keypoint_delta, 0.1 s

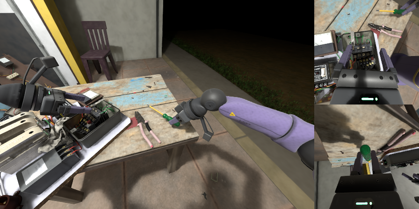R 69 336 272, -49 83 27, -62 -12 -78, 21. L -239 229 252, 58 64 50, 65 0 -76, 68. Camera 935, 0 68 74, 100 0 0

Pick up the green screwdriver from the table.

R507503501473492480498493513 L493504499507490499510492502
